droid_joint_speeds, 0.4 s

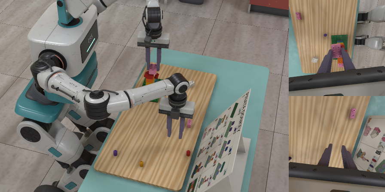R joints 98 34 -97 75 -83 89 -50, 557 -222 75, 0 0 -100, 100 0 0, 33. L joints 123 21 -105 100 -60 84 -11, 405 53 176, 1 0 -100, -99 -10 -1, 30. Torso joints 196. Base. Camera 733 -1436 1348, -18 73 -66, 97 24 0

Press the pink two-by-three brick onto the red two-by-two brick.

[0.00, 0.00, 0.00, 0.00, 0.00, 0.00, 0.00, 0.74, -0.03, 0.04, 0.02, 0.16, -0.05, -0.06, -0.05, 0.84, 0.000, 0.000, 0.000, 0.000]
